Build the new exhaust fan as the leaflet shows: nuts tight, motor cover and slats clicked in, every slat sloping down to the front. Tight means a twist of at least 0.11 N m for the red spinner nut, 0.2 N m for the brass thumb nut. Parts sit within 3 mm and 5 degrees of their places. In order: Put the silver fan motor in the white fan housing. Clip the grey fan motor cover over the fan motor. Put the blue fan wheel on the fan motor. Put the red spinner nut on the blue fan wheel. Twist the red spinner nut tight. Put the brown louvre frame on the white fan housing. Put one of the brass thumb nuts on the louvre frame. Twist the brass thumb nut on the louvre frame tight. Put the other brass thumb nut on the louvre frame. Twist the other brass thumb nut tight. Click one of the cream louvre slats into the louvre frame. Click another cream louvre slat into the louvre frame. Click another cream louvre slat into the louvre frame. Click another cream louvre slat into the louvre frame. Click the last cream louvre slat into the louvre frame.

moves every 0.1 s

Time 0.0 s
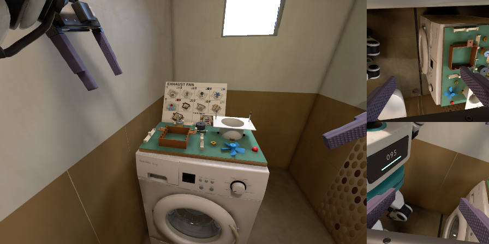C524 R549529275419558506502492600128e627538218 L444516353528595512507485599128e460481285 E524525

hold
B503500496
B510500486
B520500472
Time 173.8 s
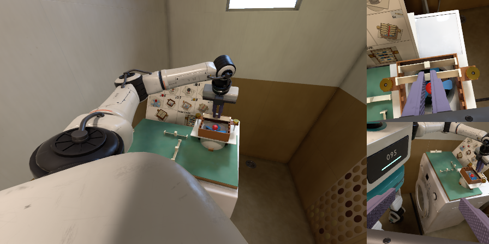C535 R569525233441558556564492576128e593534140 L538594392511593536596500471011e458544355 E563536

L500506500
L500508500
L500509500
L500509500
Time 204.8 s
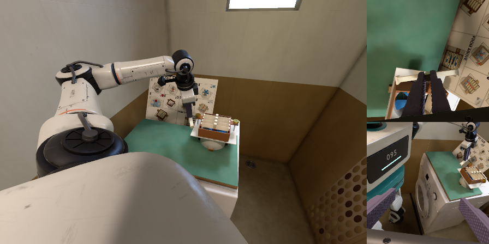C535 R569525233441558556564492576128e593534140 L506591389512594531493469595011e427536345 E563536

L521498488505541513500
L522497488505541513500
L521497488505540514500
L521498488505540514500
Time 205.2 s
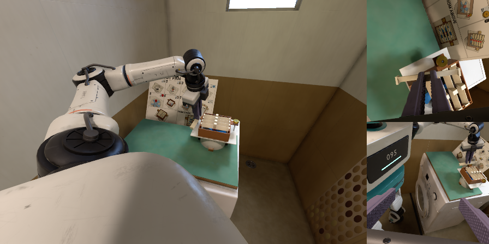C535 R569525233441558556564492576128e593534140 L516590384512594531555468577011e434539349 E563536

L521498488503541514500
L521498488501541514500
L521498487498542514500
L520498486497541514500e530506508
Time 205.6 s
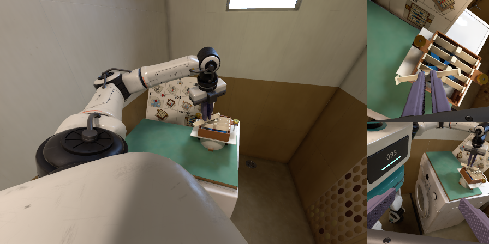C535 R569525233441558556564492576128e593534140 L525589378510596525595483528011e446543353 E563536

L518499487496539513500e530501507
L516499488496535511500e528501505
L512501492497525507500
L507505495498515504500
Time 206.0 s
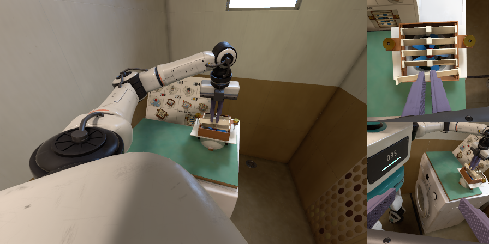C535 R569524233441558556564492576128e593533140 L532588373505599515598499479011e457543355 E563536

L502509498498507502500
L500510499
L500507500500501500500
hold
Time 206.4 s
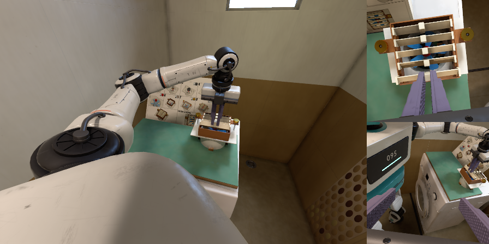C535 R569524233441558556564492576128e593534140 L532591373504599513596500472011e458544355 E563536

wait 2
L500500500
L500501500
L500502499
L500502499
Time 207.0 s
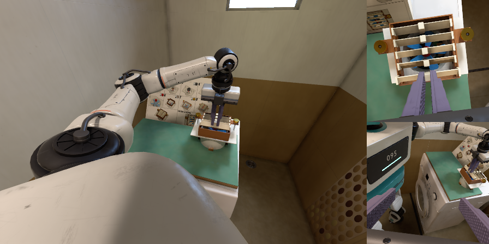C535 R569524233441558556564492576128e593534140 L532592373504599514596500472011e458544355 E563536

L500503500
L500505500
L500507500
L500508500
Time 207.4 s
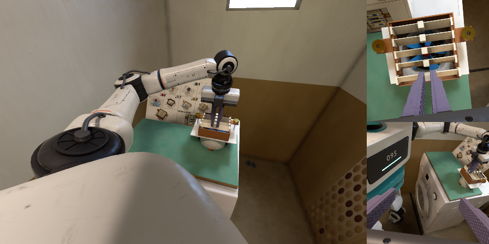C535 R569524233441558556564492576128e593534140 L532594373504599514596500472011e457545355 E563536

L500509500
L500508500
L501506500
L500504500500500499500
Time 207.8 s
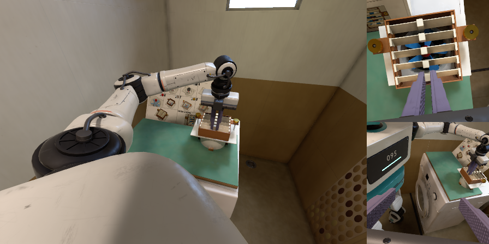C535 R569524233441558556564492576128e593534140 L532597373504599514596500472011e457545355 E563536

L500502500
L500502500500500500500
hold
hold
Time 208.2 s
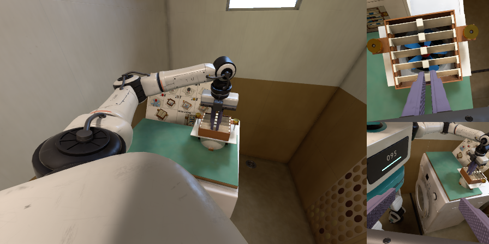C535 R569524233441558556564492576128e593534140 L533597373505599515596500472011e456545355 E563536

L500503500
L500505500
L500508501
L500512501
L500514501
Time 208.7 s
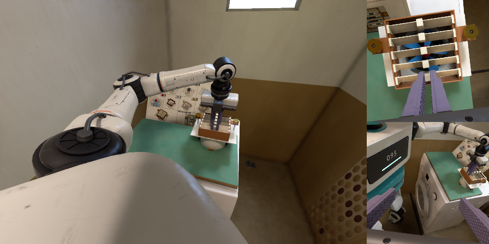C535 R569524233441558556564491576128e593534141 L533598373505599515596500472011e456546355 E563536

L501515501
hold
L501514501
L500510501
L500506501
